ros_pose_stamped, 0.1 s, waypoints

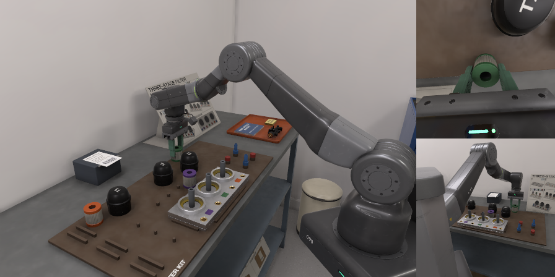R 414 -617 48, 0 0 -100, 73 69 0, 44. Base. Camera 615 435 543, -28 -88 -38, -95 30 0
pose: {position: {x: 0.4136, y: -0.6174, z: 0.0481}, orientation: {x: -0.395, y: -0.919, z: -0.001, w: 0.002}}
gripper: {position: 0.0444}
base: {forward: 0.0000, left: 0.0000, turn_left: 0.000}

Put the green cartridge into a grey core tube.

pose: {position: {x: 0.4166, y: -0.6078, z: 0.0981}, orientation: {x: -0.394, y: -0.919, z: 0.002, w: 0.000}}
gripper: {position: 0.0345}
base: {forward: 0.0007, left: -0.0003, turn_left: 0.000}
